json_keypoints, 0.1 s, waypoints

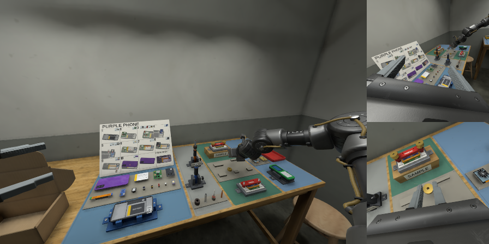R 628 -567 81, 72 -27 -64, -35 -93 0, 24. L 534 205 309, 46 -88 -7, -84 -41 -35, 110. Base. Camera 137 -35 509, 88 -36 -31, -38 -92 0
{"right": {"points": [541.4, -534.1, 157.0, 635.8, -546.2, 80.6, 620.1, -587.6, 80.6]}, "left": {"points": [478.5, 311.2, 317.5, 479.5, 178.4, 286.2, 588.6, 231.9, 332.4]}, "base": [0.0, 0.0, 0.000]}

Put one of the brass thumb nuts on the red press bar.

{"right": {"points": [481.4, -544.0, 160.7, 574.6, -553.1, 83.5, 564.1, -587.8, 83.5]}, "left": {"points": [478.1, 310.3, 318.0, 479.1, 177.5, 286.5, 588.2, 231.0, 332.7]}, "base": [0.1, 0.0, 0.001]}
